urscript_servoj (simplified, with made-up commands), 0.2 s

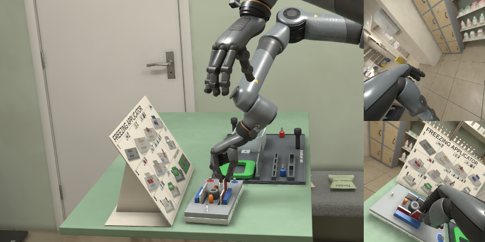R joints 94 40 -106 87 -122 55 -75, 609 -42 90, 5 10 -99, 96 -30 1, 0, tips 17 38 124, 24 54 125, 6 55 124, -13 42 57. L joints 101 82 -72 83 -106 97 -117, 602 336 463, 0 0 -100, -71 -70 0, 96, tips 17 13 122, 29 -106 123, 6 -107 125, -18 -107 121. Torso joints 759. Camera 682 1517 748, 2 -96 -29, -100 0 -7
right: servoj([1.6414, 0.6994, -1.8509, 1.5233, -2.1271, 0.9523, -1.3167])
right: rq_move(255)
right: set_thumb([0.017, 0.038, 0.124])
right: set_index([0.024, 0.054, 0.125])
right: set_middle([0.006, 0.055, 0.124])
right: set_ring([-0.013, 0.042, 0.057])
left: servoj([1.7633, 1.4284, -1.2537, 1.4493, -1.8513, 1.6906, -2.0445])
left: rq_move(0)
left: set_thumb([0.017, 0.013, 0.122])
left: set_index([0.029, -0.106, 0.123])
left: set_middle([0.006, -0.107, 0.125])
left: set_ring([-0.018, -0.107, 0.121])
set_torso([0.759])

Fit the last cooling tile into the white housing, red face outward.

right: servoj([1.6260, 0.6951, -1.8547, 1.5260, -2.1604, 0.9378, -1.2832])
right: rq_move(254)
right: set_thumb([0.018, 0.049, 0.120])
right: set_index([0.023, 0.046, 0.122])
right: set_middle([0.006, 0.051, 0.122])
right: set_ring([-0.013, 0.041, 0.058])
